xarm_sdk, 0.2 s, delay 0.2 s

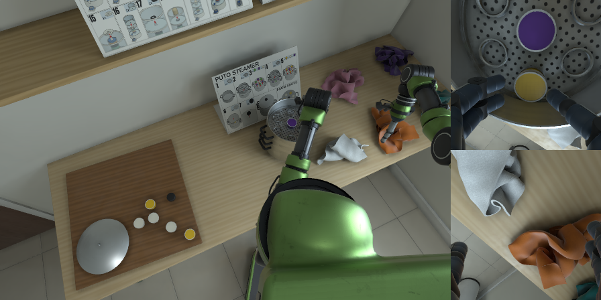R 696 -173 180, 7 1 -100, 100 0 7, 126, tips 0 -75 146, 12 74 147, -12 74 147. L 609 138 203, -10 5 -99, 91 -40 -11, 45, tips 0 31 145, 12 -30 147, -12 -31 146. Base. Camera 13 306 1131, 41 13 -90, 21 -98 -5
right.set_servo_cartesian([695.9, -173.0, 180.2, 176.1, -0.3, 90.0])
right.set_gripper_position(850)
right.move_thumb(0.0, -74.9, 145.6)
right.move_index(11.5, 73.6, 146.7)
right.move_middle(-11.5, 73.6, 146.7)
left.set_servo_cartesian([608.8, 137.8, 202.7, -173.7, -0.3, 66.1])
left.set_gripper_position(301)
left.move_thumb(0.0, 31.3, 145.2)
left.move_index(11.5, -30.4, 146.8)
left.move_middle(-11.5, -30.6, 146.4)
base.move(0.0, 0.0, 0.0)

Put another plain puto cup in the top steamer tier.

right.set_servo_cartesian([695.8, -172.9, 180.3, 176.0, -0.3, 90.0])
left.set_servo_cartesian([548.8, 213.5, 235.5, -173.6, 0.1, 66.7])
left.set_gripper_position(303)
left.move_thumb(0.0, 30.8, 145.2)
left.move_middle(-11.5, -30.0, 146.2)
base.move(0.1, -0.1, 0.0)
